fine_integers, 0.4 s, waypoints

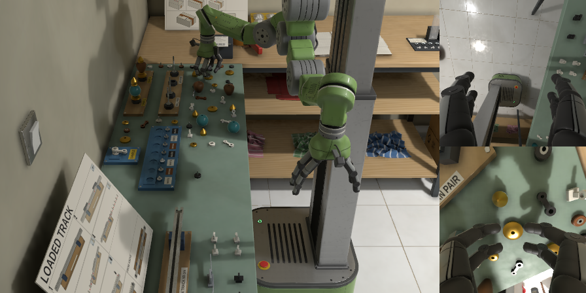R 361 -438 18, -1 0 -100, -57 -82 0, 34, tips 18 -25 131, 18 25 130, -18 24 130, -18 -25 131. L 54 565 210, 0 0 -100, 100 7 0, 126, tips 18 74 147, 18 -74 147, -18 -74 147, -18 74 147. Base. Camera 305 1602 1016, 0 -83 -56, -100 0 -1
36063,-43846,1820,29944,-9414,-109,3421,1842,-2519,13088,1842,2502,13039,-1842,2444,13040,-1842,-2467,13052,5365,56484,20979,21449,22926,30,12610,1842,7400,14657,1842,-7408,14654,-1842,-7408,14654,-1842,7408,14653,0,0,0

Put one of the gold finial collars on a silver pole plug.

36037,-43809,-5,29943,-9408,-60,3396,1842,-2526,13087,1842,2461,13047,-1842,2472,13051,-1842,-2495,13063,5387,56483,20980,21452,22928,36,12610,1842,7401,14657,1842,-7409,14653,-1842,-7408,14653,-1842,7409,14653,-1,3,0
